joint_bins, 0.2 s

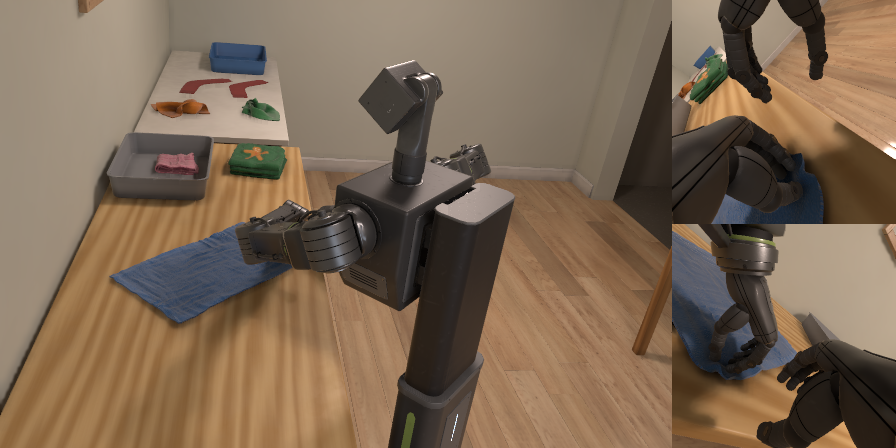R joints 55 79 -90 111 -165 12 -118, 486 -306 62, 28 13 -95, 86 40 31, 44, tips 13 11 105, 18 67 106, 3 68 106, -11 68 102, -23 70 92. L joints 62 -11 -91 56 49 -44 26, 503 -223 16, 0 0 -100, -61 79 0, 11, tips 12 -27 104, 18 -51 105, 3 -51 105, -11 -53 102, -24 -54 92. Torso joints 739. Base. Camera -528 1046 964, 51 -73 -46, -78 -61 10

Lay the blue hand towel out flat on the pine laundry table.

128 128 128 128 128 128 128 139 128 128 128 128 128 128 128 128 128 128 128 128 128 128 128 127 125 128 127 126 128 130 38 128 128 128 128 128 128 128 128 128 128 128 128 128 128 128 128 128 128 128
